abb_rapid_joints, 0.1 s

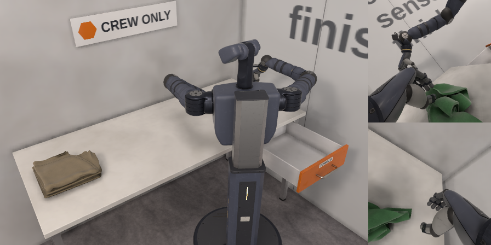R joints 85 37 -81 76 73 -63 22, 685 -191 952, -5 -1 -100, 95 32 -5, 46, tips 15 16 124, 21 78 125, 4 77 125, -13 79 122, -28 81 109. L joints 89 26 -125 87 60 29 25, 548 -66 883, 16 -67 -73, -17 71 -68, 15, tips 15 -32 125, 21 -62 125, 4 -62 126, -13 -62 121, -27 -64 109. Torso joints 652. Base. Camera -1318 263 1877, 86 2 -51, -1 -100 -4
T_ROB_R: MoveAbsJ [84.7,37.3,-80.9,75.7,72.6,-62.5,21.7], vmax, fine, tool0;
T_ROB_R: g_MoveTo 46.3;
T_ROB_R: Set_thumb [15.2,16.4,124.4];
T_ROB_R: Set_index [21.2,78.0,125.3];
T_ROB_R: Set_middle [4.0,77.3,125.5];
T_ROB_R: Set_ring [-12.6,78.7,121.9];
T_ROB_R: Set_little [-27.5,80.6,109.2];
T_ROB_L: MoveAbsJ [88.9,25.6,-125.4,86.9,59.6,29.4,25.4], vmax, fine, tool0;
T_ROB_L: g_MoveTo 15.3;
T_ROB_L: Set_thumb [14.8,-31.7,124.8];
T_ROB_L: Set_index [21.1,-62.1,125.1];
T_ROB_L: Set_middle [4.1,-62.0,125.6];
T_ROB_L: Set_ring [-12.7,-62.0,121.5];
T_ROB_L: Set_little [-27.5,-63.9,109.3];
Set_torso [652.2];
Set_base [0.0,0.0,0.0];

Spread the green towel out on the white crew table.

T_ROB_R: MoveAbsJ [84.6,37.4,-80.9,75.7,72.7,-62.5,21.7], vmax, fine, tool0;
T_ROB_R: g_MoveTo 46.2;
T_ROB_R: Set_thumb [15.4,16.2,124.4];
T_ROB_R: Set_index [21.2,77.7,125.2];
T_ROB_R: Set_middle [4.0,77.1,125.5];
T_ROB_R: Set_ring [-12.6,78.5,121.9];
T_ROB_L: MoveAbsJ [90.8,24.9,-126.4,87.8,59.6,26.9,26.8], vmax, fine, tool0;
T_ROB_L: g_MoveTo 15.2;
T_ROB_L: Set_thumb [14.8,-31.8,125.3];
T_ROB_L: Set_index [21.4,-62.9,125.3];
T_ROB_L: Set_middle [4.1,-61.7,125.8];
T_ROB_L: Set_ring [-12.7,-63.0,121.5];
T_ROB_L: Set_little [-28.3,-64.1,109.5];
Set_base [0.3,0.0,0.0];
